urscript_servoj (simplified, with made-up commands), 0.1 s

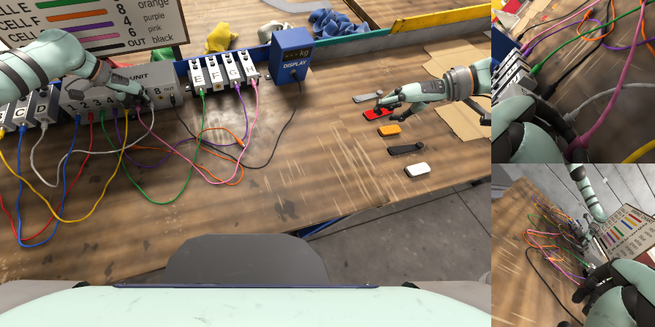R joints 38 87 -41 96 164 -73 -62, 431 -320 143, 4 29 -96, 14 94 30, 14, tips 14 21 91, 14 58 92, 5 36 62. L joints 65 64 -68 68 138 -72 -49, 547 321 44, -4 9 -100, -27 96 10, 2, tips 17 -28 90, 15 -48 92, 5 -38 52. Torso joints 271. Base. Head 0 57. Camera 111 -1 528, 46 0 -89, 0 -100 0
right: servoj([0.6686, 1.5230, -0.7180, 1.6821, 2.8625, -1.2754, -1.0791])
right: rq_move(212)
right: set_thumb([0.014, 0.021, 0.091])
right: set_index([0.014, 0.058, 0.092])
right: set_middle([0.005, 0.036, 0.062])
left: servoj([1.1285, 1.1151, -1.1931, 1.1831, 2.4171, -1.2585, -0.8536])
left: rq_move(249)
left: set_thumb([0.017, -0.028, 0.090])
left: set_index([0.015, -0.048, 0.092])
left: set_middle([0.005, -0.038, 0.052])
set_torso([0.271])
set_base([0.000, 0.000, 0.0000])
set_head([0.0017, 0.9995])

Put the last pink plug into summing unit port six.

right: servoj([0.6682, 1.5244, -0.7174, 1.6836, 2.8627, -1.2746, -1.0788])
right: rq_move(211)
right: set_middle([0.005, 0.037, 0.061])
left: servoj([1.1242, 1.1182, -1.1950, 1.1895, 2.4129, -1.2530, -0.8523])
left: rq_move(255)
left: set_thumb([0.018, -0.034, 0.087])
left: set_index([0.016, -0.042, 0.089])
left: set_middle([0.005, -0.037, 0.053])
set_base([0.000, 0.000, 0.0001])
